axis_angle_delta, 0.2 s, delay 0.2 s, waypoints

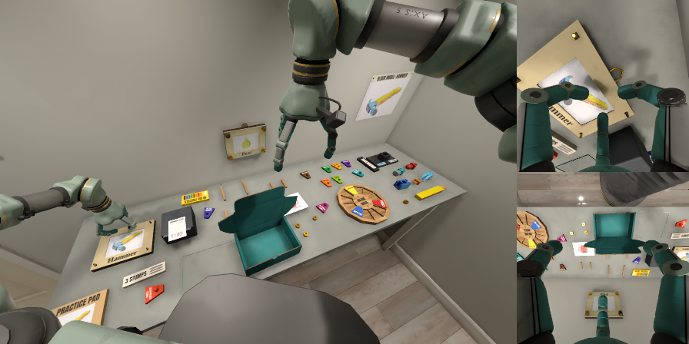R 452 -12 461, 0 0 -100, -1 100 0, 128, tips 0 -72 147, 62 36 147, -62 36 147. L 378 620 55, 4 2 -100, 88 48 4, 45, tips 0 32 134, 26 -15 133, -26 -15 133. Base. Camera 108 18 695, 73 13 -67, 17 -98 0

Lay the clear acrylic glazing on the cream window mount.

right position: -1.1 0.7 -2.5; rotation: 0.07 -0.17 0.98 8.2; gripper: 10.3; thumb: 0.0 1.0 0.0; index: -1.4 -0.8 0.0; middle: 1.4 -0.8 0.0
left position: 0.3 -5.8 4.1; rotation: 0.01 0.06 -1.00 22.6; gripper: 4.8; thumb: 0.0 0.1 -0.1; index: 0.2 -0.1 0.0; middle: -0.1 -0.1 0.0
base: 0.0 0.1 0.0
